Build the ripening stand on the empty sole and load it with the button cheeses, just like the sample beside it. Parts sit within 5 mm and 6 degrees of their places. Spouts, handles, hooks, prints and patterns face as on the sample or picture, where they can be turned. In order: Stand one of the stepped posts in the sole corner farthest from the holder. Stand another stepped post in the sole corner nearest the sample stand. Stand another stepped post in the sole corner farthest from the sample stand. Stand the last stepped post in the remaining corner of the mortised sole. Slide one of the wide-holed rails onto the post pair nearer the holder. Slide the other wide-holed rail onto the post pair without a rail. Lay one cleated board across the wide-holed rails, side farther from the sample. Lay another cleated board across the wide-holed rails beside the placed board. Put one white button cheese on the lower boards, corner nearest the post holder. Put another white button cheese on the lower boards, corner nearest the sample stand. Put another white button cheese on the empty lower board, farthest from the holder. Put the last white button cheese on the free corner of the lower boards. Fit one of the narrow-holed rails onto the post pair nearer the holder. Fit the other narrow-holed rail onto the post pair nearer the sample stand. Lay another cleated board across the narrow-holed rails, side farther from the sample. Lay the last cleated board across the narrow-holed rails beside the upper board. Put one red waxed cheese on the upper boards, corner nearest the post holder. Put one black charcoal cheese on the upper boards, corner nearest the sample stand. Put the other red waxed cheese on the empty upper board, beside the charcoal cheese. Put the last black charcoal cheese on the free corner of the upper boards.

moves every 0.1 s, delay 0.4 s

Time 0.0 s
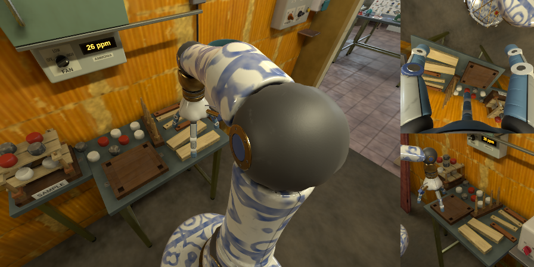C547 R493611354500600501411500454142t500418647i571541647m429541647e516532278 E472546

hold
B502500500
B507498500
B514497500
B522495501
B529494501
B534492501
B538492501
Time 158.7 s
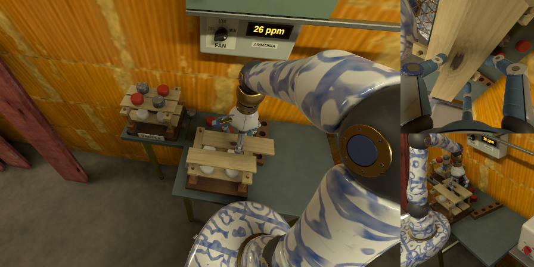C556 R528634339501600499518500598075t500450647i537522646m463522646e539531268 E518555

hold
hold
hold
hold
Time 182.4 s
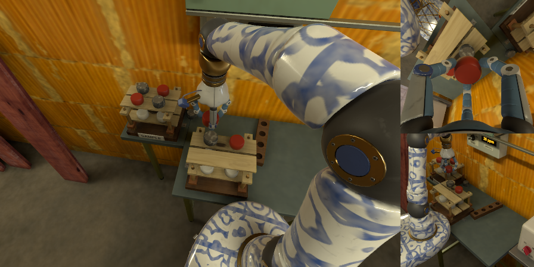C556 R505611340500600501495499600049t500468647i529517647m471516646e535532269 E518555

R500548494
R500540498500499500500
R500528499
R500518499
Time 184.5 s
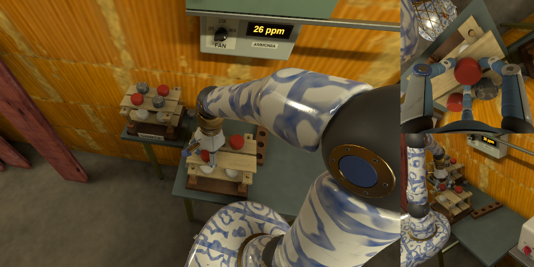C556 R504641326500600500480500598052t500467647i530518647m470517647e534531267 E518555

R497480516501493499500t500498500
R493485528501487498500
R492489537502483498500
R491493542503481498500
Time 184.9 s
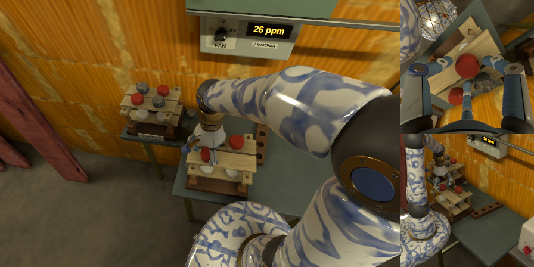C556 R504636326500600500480500598064t500460647i535520647m466520647e535531264 E518555

R491495543504481498500
R490496543504481498500
R490497543504481498500
R491498542504481498500
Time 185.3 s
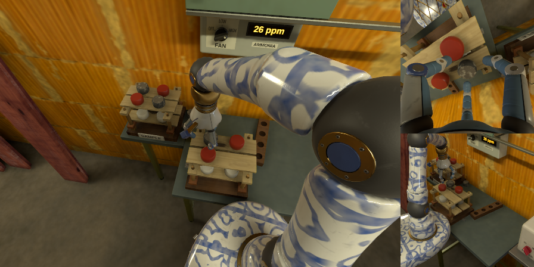C556 R502629337502600502464499593066t500459647i536521647m464521646e534532270 E518555

R491498542505480499500
R491499543505480499500
R491501543505481500500
R491505543505481500500
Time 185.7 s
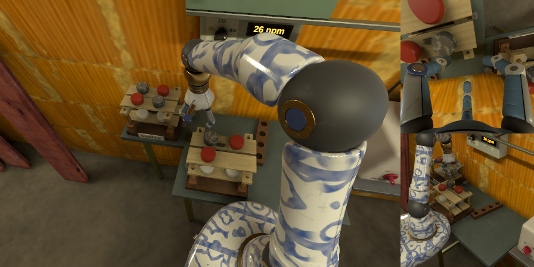C556 R497627358504600508437497577066t500459647i536521647m464521646e531538283 E518555

R491509543505480500500
R491518543505481500500
R491527542505482501500
R492538536505484501500
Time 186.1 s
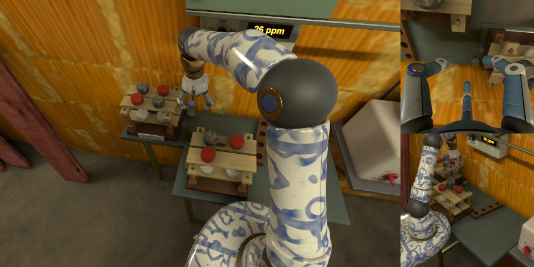C556 R494627376503599514417494556066t500459647i536521647m464521646e529545296 E518555

R494546529504486501500
R495552522503489501500
R496554518503492501500
R497553516503493501500
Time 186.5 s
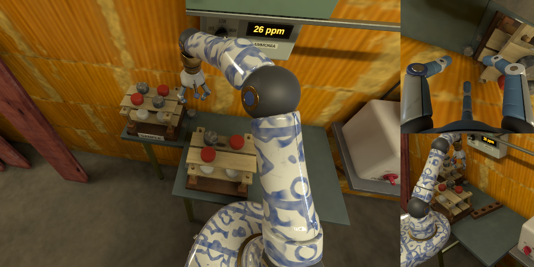C556 R490635394498598520405492531066t500459647i536521647m464521646e527557309 E518555

R497549515502493501500
R497537512502494501500
R498524509502496501500
R499511505
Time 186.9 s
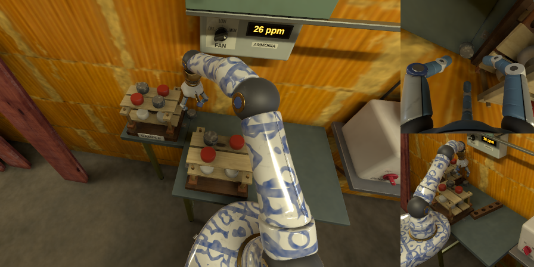C556 R488657404494597523402490516066t500459647i536521647m464521646e526571319 E518555

R500505502501499500500
hold
hold
hold
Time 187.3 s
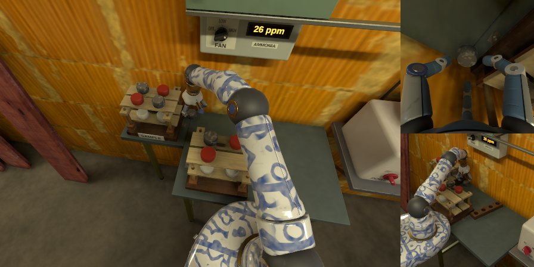C556 R487671409492597524401489508066t500459647i536521647m464521646e525583325 E518555

R500500500
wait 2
R500511500t500505500i496498500m504498500
R501523500
R501525500t500505500i496497500m504498500
R500520500t500505500i496497500m504497500
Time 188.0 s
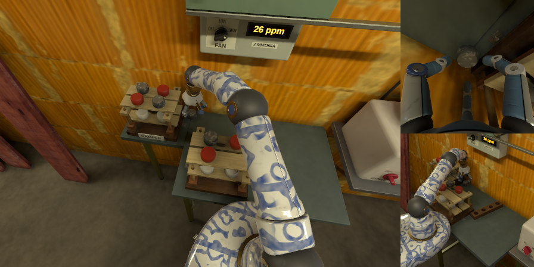C556 R487672409492597524401490507066t500459647i536521647m464521646e525584325 E518555

R500511499t500505500i496497500m504497500
Rt500505500i496498500m504498500
Rt500502500i495498500m501500500
R500500500t500503499i496498499m504498499
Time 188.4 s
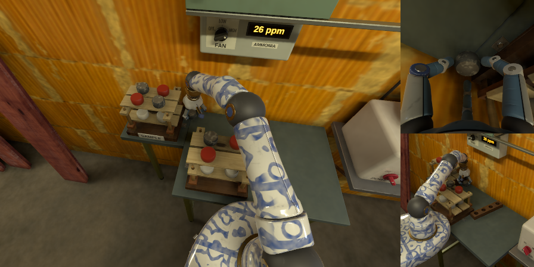C556 R487680409492597524401490507058t500463647i532519647m468519647e525588326 E518555

Rt500504498i494496498m506496498
Rm507496498
Rt500504499i495497498
R500498500
R500491500
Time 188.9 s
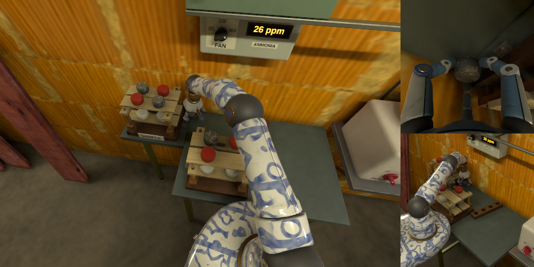C556 R487682409492597524401490507050t500468647i528517647m470517647e524589327 E518555

R500481499
R502470497
R504461493
R508456485
R511455477
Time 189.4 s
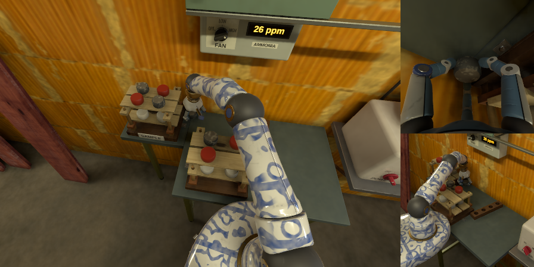C556 R487681409492597524401490507050t500468646i529516646m471517646e525588326 E518555

R514456470499499501500
R516460466
R517463464499499500500
R517465462
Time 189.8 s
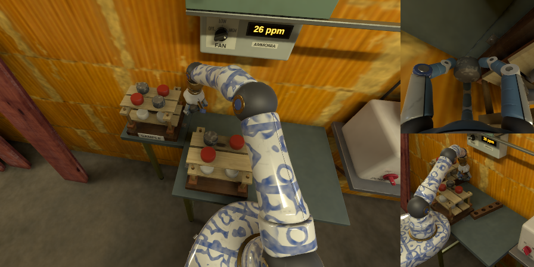C556 R490664404492596525401489507050t500468646i529516646m471517646e527576322 E518555

R518467460499499500500
R520469459
R520471458499499500500
R520474457499498499500
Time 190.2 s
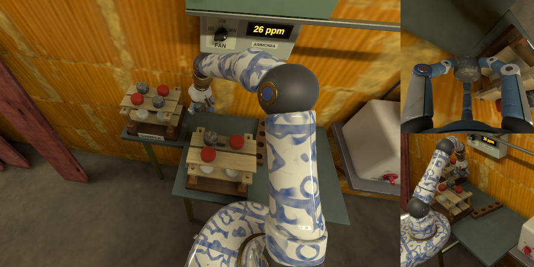C556 R496647390490596525401489506050t500468646i529516646m471517646e535557310 E518555

R521476456
R521478455499499500500
R522480454
R522483453499499500500
